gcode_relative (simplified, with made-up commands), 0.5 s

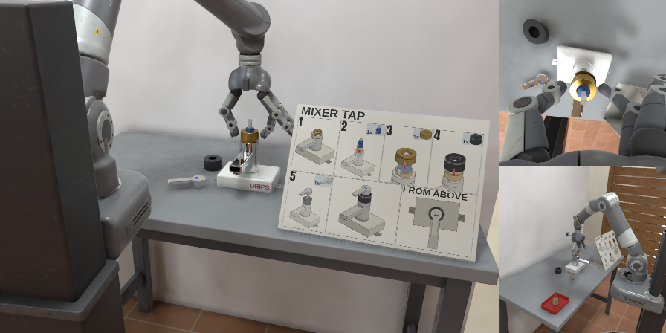R 559 -231 160, 0 0 -100, -2 -100 0, 58, tips 0 -42 176, 30 122 160, 0 40 178, -30 122 159. Camera -601 -402 528, 92 13 -38, 15 -99 1

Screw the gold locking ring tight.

G91 G1 X-0.2 Y0.1 Z-0.6 A0.0 B-0.2 C59.8 S58.8
M100 (ring) 0.0 0.3 -0.2
